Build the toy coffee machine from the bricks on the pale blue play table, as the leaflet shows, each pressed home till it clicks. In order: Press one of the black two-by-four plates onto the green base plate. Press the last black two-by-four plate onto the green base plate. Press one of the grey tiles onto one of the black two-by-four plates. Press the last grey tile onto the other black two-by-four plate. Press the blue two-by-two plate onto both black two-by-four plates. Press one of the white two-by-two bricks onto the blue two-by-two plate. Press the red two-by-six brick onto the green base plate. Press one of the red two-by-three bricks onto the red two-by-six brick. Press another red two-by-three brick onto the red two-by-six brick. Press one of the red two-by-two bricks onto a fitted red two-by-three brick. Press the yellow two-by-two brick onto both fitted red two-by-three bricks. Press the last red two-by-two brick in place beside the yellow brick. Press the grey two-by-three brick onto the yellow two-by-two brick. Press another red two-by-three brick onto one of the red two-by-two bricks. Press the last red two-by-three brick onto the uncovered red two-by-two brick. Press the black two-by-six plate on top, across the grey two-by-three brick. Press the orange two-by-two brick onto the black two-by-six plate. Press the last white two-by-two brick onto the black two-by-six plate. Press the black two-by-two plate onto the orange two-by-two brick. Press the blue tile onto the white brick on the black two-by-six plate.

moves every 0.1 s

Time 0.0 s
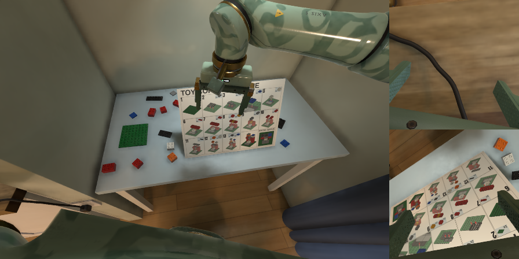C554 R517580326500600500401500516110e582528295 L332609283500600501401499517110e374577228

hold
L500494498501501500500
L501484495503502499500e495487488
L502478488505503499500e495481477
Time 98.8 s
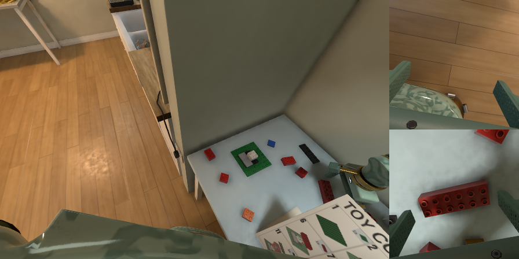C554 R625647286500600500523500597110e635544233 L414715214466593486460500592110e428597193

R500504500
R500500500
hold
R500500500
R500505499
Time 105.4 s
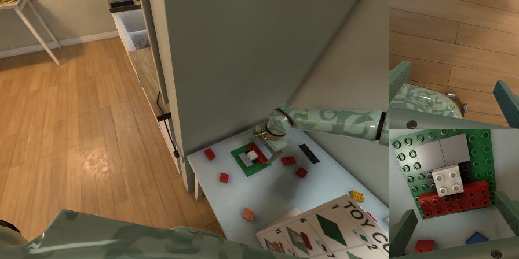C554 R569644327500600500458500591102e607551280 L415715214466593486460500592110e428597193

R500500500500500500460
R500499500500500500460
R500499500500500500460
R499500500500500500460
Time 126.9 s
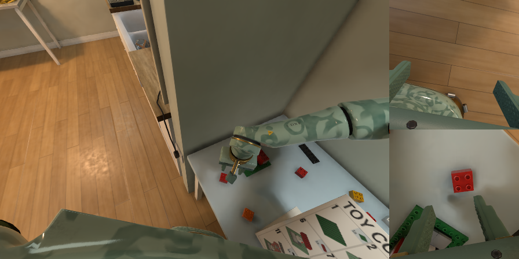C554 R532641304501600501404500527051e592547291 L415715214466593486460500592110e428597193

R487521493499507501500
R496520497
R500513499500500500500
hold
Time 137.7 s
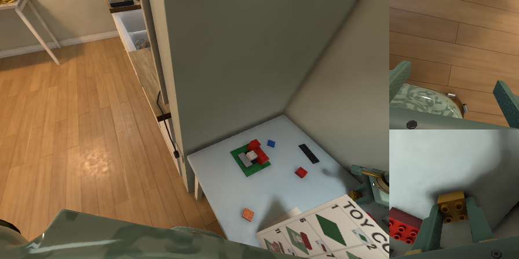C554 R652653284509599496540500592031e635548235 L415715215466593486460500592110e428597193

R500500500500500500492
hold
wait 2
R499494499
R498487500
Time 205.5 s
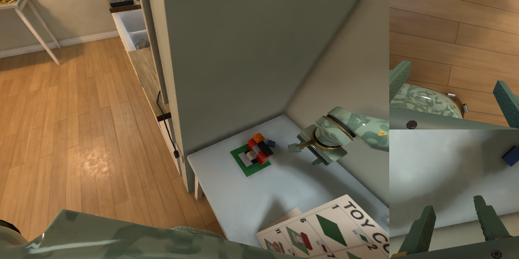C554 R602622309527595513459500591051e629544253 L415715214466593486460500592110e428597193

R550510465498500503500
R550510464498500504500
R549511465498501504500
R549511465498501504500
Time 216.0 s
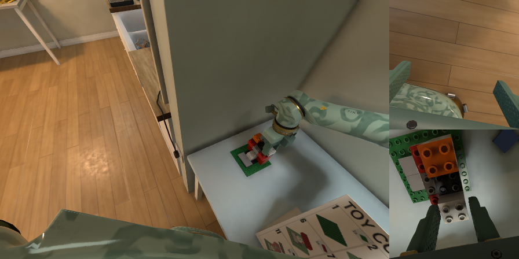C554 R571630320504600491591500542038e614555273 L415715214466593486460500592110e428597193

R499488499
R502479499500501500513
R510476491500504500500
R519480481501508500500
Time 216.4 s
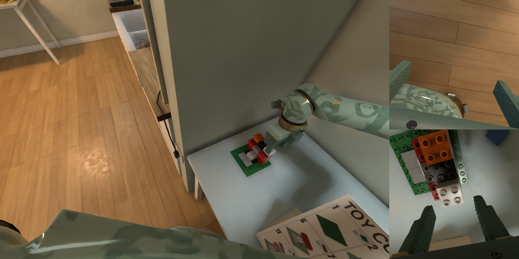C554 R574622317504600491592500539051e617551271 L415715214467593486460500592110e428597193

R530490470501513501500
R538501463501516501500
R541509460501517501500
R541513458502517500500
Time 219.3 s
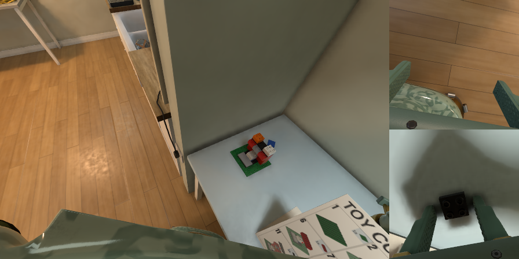C554 R623654256500600500591500458043e636543213 L415715214466593486460500592110e428597193

R500500500500500500492
hold
R499500500500500500492
hold
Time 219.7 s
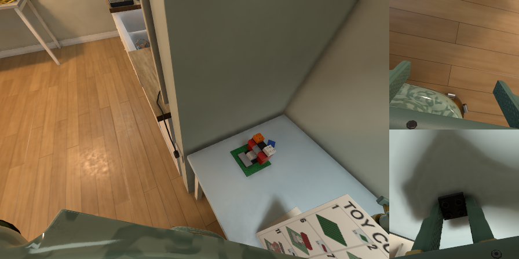C554 R623654256500600500591500458031e636543213 L414715214466593486460500592110e428597193

R500499500500500500492
hold
hold
hold
R500494500
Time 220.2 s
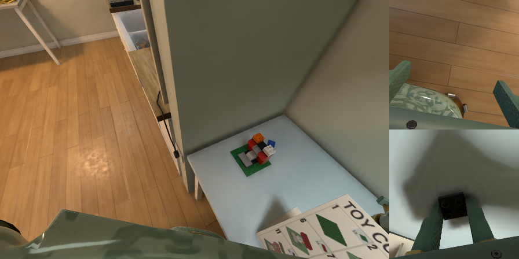C554 R623654256500600500591500458031e636543212 L415715214466593486460500592110e428597193

R499486502
R493476510500497500500
R487469520500494500500
R479468534500490500500
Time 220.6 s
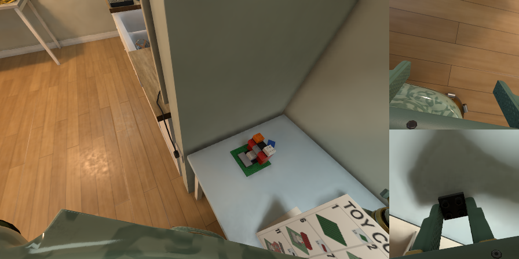C554 R621645260500600500592500462031e636540210 L414715214466593486460499592110e428597193

R474470546500486500500
R470474552500485500500
R467477553500484501500e499515542
R465480551500484500500
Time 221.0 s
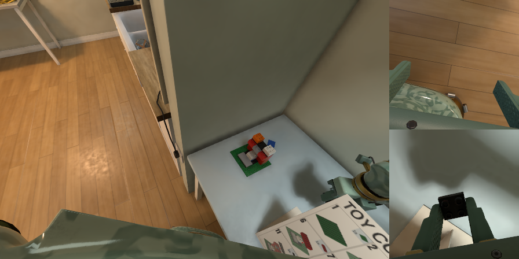C554 R608634280500600500598500482031e636545222 L414715214466593486460500592110e428597193

R464480551500484500500
R462481550500484500500
R461482549500484500500
R460483549500485500500
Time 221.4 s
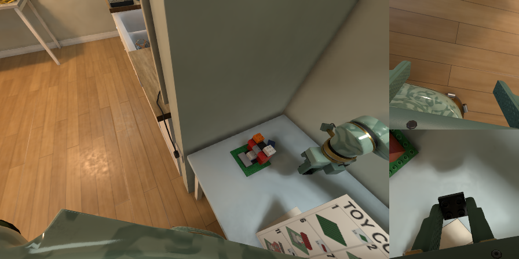C554 R593626301500600500600500506031e632550244 L415715214466593486460500592110e428597193

R459485548501485500500
R457488549501484500500
R458493547500484500500
R462497541500486501500
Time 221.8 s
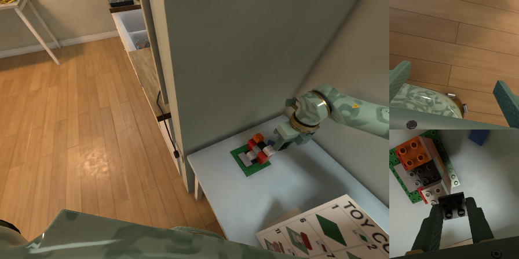C554 R576621322501600499596500528031e620551267 L415715214466593486460500592110e428597193

R468500535501488501500
R476505526501491500500
R483508518501494500500
R492506508
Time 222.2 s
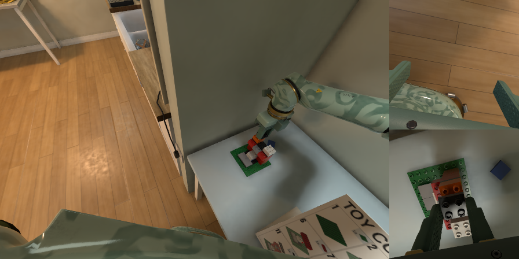C554 R565622333500600500591500542031e609552279 L415715214466593486460500592110e428597193

R498502502
hold
hold
hold
R501502500
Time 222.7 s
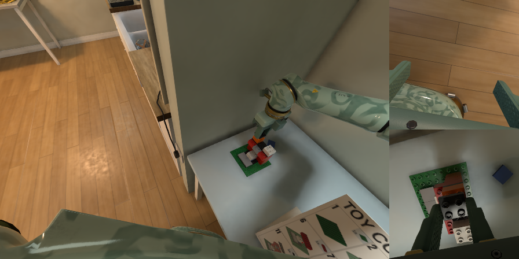C554 R564623334500600500591500542031e608553279 L415715214466593486460500592110e428597193

R502504500
R502505500
R501505500
R500504500
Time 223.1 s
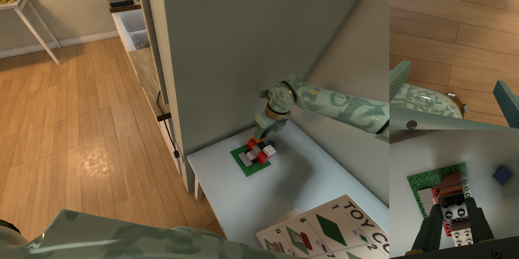C554 R565625334500600500591500542031e608554279 L415715214466593486460500592110e428597193

R500503500
R500503499
R500504499
R500505499
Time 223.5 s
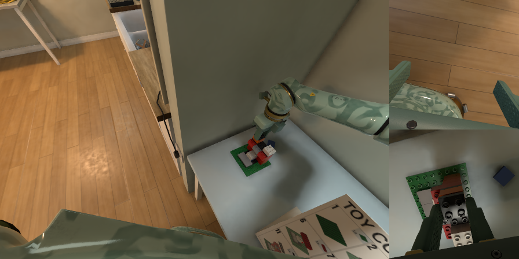C554 R565626334500600500591500542031e608555279 L415715214466593486460500592110e428597193

R500507499
R500509499
R500509499
hold
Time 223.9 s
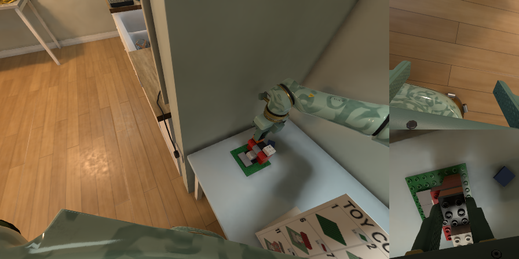C554 R565627335500600501591500542031e608555279 L415715215467593486460499592110e428597194

hold
R500504499
R500500499
hold
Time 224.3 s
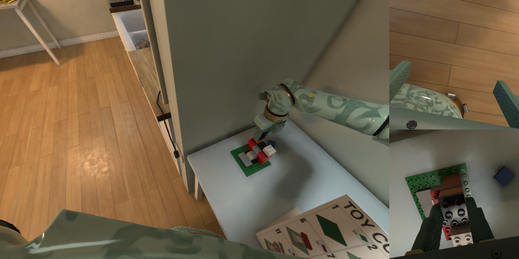C554 R564627334500600500591500542031e608555279 L415715214466593486460500592110e428597193

R500500499500500500510
R500500500500500500508
R500498500
R500491500
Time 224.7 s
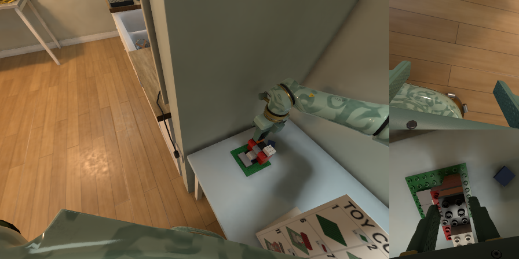C554 R565627334500600500591500542039e608555279 L415715214466593486460500592110e428597193

R501483500500499500500
R509477501500496500500
R519478501500491500513
R532490507500483500500
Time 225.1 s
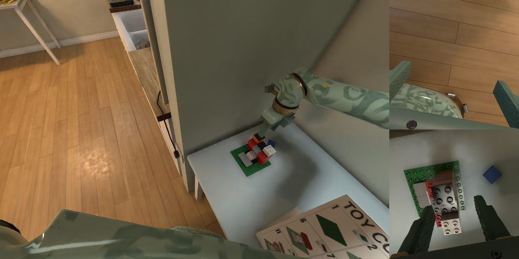C554 R570618335500600501586499551052e611550277 L415715214466593486460500592110e428597193

R541505512499477500500
R539522515499475500500
R532534515500474500500
R524543512500475500500
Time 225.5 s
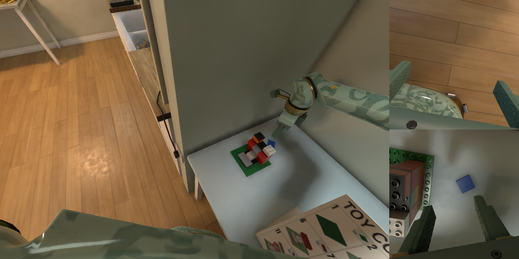C554 R585628341500600500563500578052e611551277 L415715214466593486460500592110e428597193

R518546509500478500500
R512545505501484500500
R507541502501490500500
R503533500
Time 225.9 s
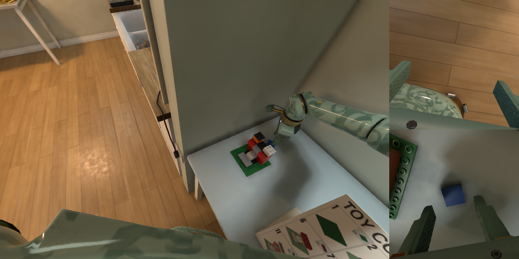C554 R590646343499600499546501589052e606560279 L414715214466593486460500592110e428597193

R500525500
R499513500
hold
R500500500
hold
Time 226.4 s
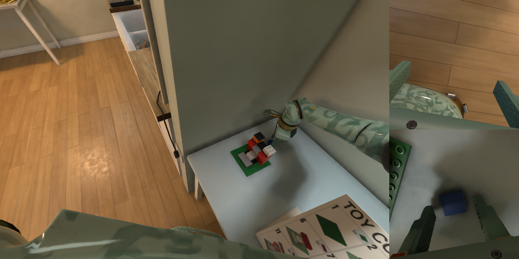C554 R590651343500600500546500589052e603565279 L415715214466593486460500592110e428597193

hold
R499504499
R499508498
R499507498
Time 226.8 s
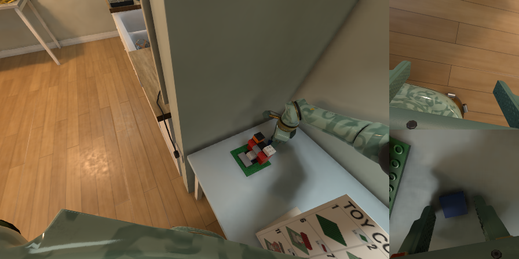C554 R590653343500600500546500589052e602566279 L415715214466593486460500592110e428597193

hold
R500500500
R500500500500500500492
hold
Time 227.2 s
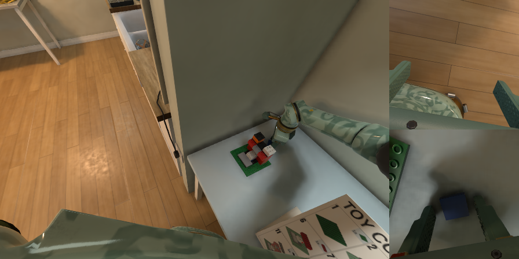C554 R590654343500600500546500589050e602566279 L415715214466593486460500592110e428597193

hold
R500499500500500500492
hold
R500500500500500500492
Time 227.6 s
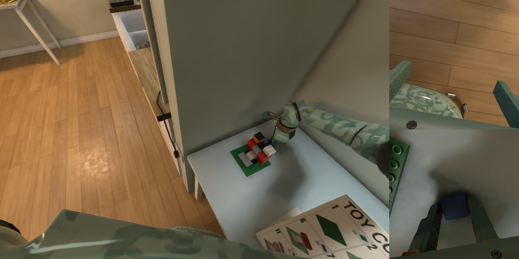C554 R589654343500600500546500589036e602566279 L415715214466593486460500592110e428597193

R500500500
R500500500500500500492
hold
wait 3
R500494500
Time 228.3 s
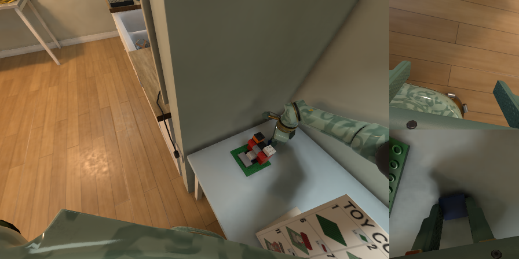C554 R590654343500600500546500589031e601566279 L415715214466593486460500592110e428597193

R500485499
R499472497500503500500
R497461493500507500500
R493450486500514500500
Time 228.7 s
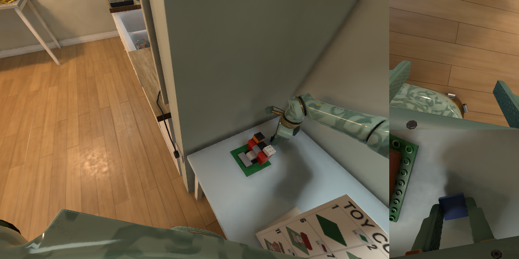C554 R589644341500600500550500587031e608560277 L415715214466593486460500592110e428597193

R488444479500521500500
R481447471499526500500
R474456466499529500500
R470473466499527500500
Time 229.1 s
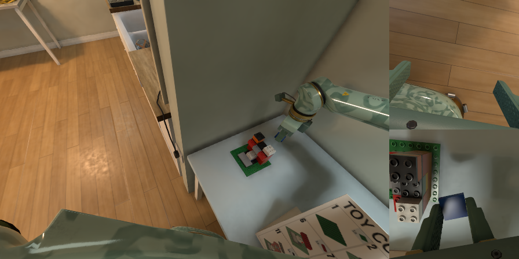C554 R582622330500600501577499564031e618549270 L415715214466593486460500592110e428597193

R469490469499523500500
R475504476499516501500
R483510485499510501500
R492508493
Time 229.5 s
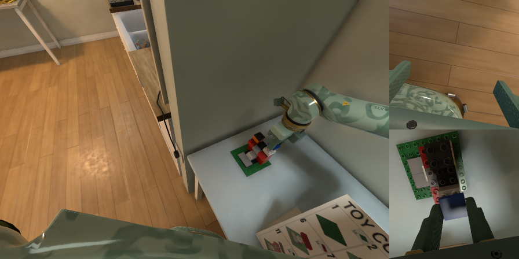C554 R572622320500600500590500543031e619551268 L415715214466593486460500592110e428597193

R497503498
hold
hold
hold
R501503500
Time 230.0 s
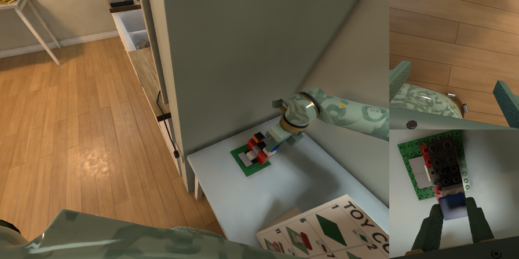C554 R571623320500600500590500543031e619551268 L415715214466593486460500592110e428597193

R501506500
R501507500
R500505501
R500504500
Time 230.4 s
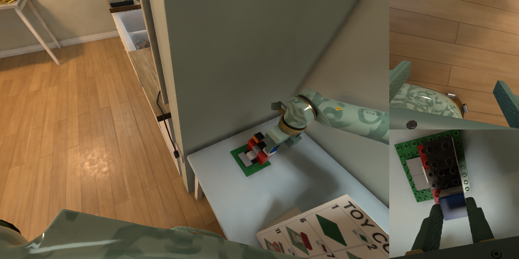C554 R571625320500600500590500543031e619552268 L415715214466593486460500592110e428597193

R500503500
R500503500
R500504500500501500500
R500506500
